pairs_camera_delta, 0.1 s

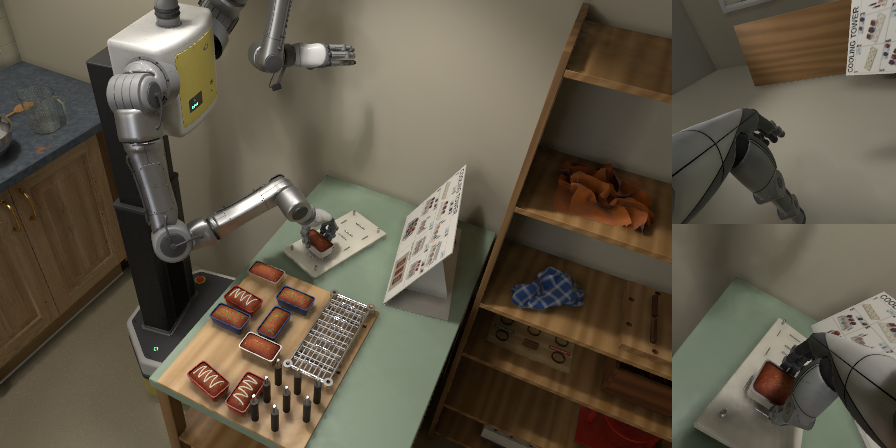R -63 47 1726, -7 75 66, 73 -41 55, 50, tips 13 18 134, 25 83 135, 7 84 135, -11 84 131. L -6 -490 1664, 51 -20 84, -86 -5 51, 104, tips 9 10 133, 25 -112 135, 6 -113 135, -11 -113 131. Camera 1245, 7 -75 -66

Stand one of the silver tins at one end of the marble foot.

R: position x=+0 y=+10 z=+9 rotation rx=-0.2 ry=+0.7 rz=+0.0 grip=-15 thumb thumb_x=+1 thumb_y=+15 thumb_z=-2 index index_x=-1 index_y=-8 index_z=-1 middle middle_x=+0 middle_y=-4 middle_z=-1 ring ring_x=+0 ring_y=-3 ring_z=-1 | L: position x=+0 y=+0 z=+0
